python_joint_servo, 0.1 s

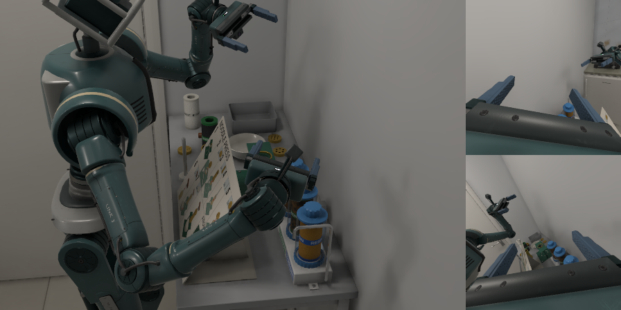R joints 24 48 20 94 -56 87 -38, 449 -335 449, 34 94 -7, 92 -35 -19, 110. L joints 54 34 -15 134 -119 69 -3, 436 84 561, 67 -74 -7, -69 -58 -43, 110. Torso joints 484. Base. Camera 267 -1341 1070, 6 85 -52, 100 -8 -1
right.servo_j([0.412, 0.837, 0.344, 1.643, -0.978, 1.522, -0.666])
right.gripper.move(0.110)
left.servo_j([0.946, 0.593, -0.269, 2.346, -2.073, 1.203, -0.059])
left.gripper.move(0.110)
torso.move(0.484)
base.move(0.000, 0.000, 0.000)

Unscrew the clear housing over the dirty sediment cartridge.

right.servo_j([0.428, 0.811, 0.294, 1.647, -0.952, 1.477, -0.569])
right.gripper.move(0.070)
left.servo_j([0.938, 0.594, -0.269, 2.334, -2.070, 1.202, -0.059])
left.gripper.move(0.077)
